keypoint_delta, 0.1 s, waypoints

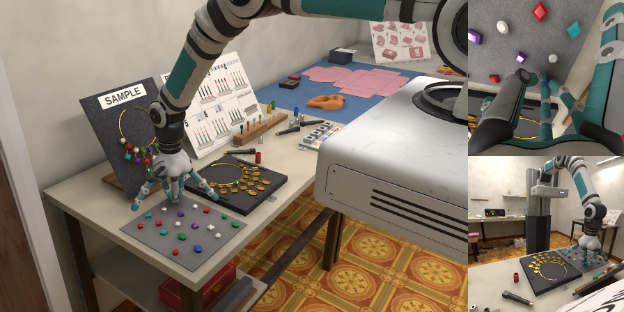R -161 605 888, 0 100 0, -23 0 97, 10, tips 0 -13 147, 107 -35 134, 7 10 147, -9 11 147, -106 -34 135. Base. Camera 1371, 0 47 88, 100 0 0

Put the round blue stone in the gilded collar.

R559468529498499509503500489t500504498i497501502m498497498r503497498l501500500 B500499500
